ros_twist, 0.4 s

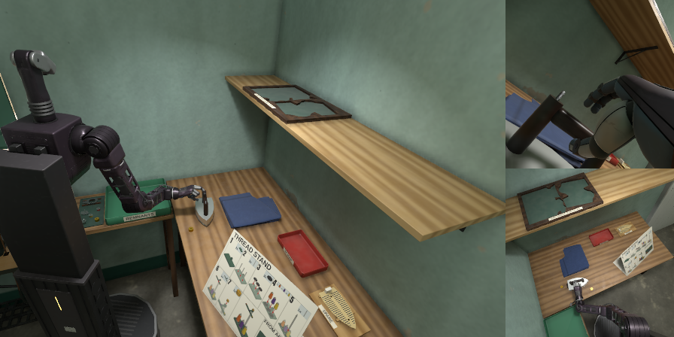R 422 -418 126, 20 -76 -62, 16 -60 78, 46, tips 12 10 104, 20 69 106, 5 68 105, -8 34 56, -18 33 50. Base. Camera -772 -720 1048, 86 2 -51, 8 -99 8

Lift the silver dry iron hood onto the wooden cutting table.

twist: {linear: {x: 0.013, y: -0.050, z: -0.042}, angular: {x: 0.00, y: 0.00, z: -0.02}}
gripper: {position: 0.046}
thumb: {thumb_x: 0.000, thumb_y: 0.000, thumb_z: 0.000}
index: {index_x: 0.000, index_y: 0.000, index_z: 0.000}
middle: {middle_x: 0.000, middle_y: 0.000, middle_z: 0.000}
ring: {ring_x: 0.000, ring_y: 0.000, ring_z: 0.000}
little: {little_x: 0.000, little_y: 0.000, little_z: 0.000}
cmd_vel: {linear: {x: 0.000, y: 0.000}, angular: {z: 0.000}}
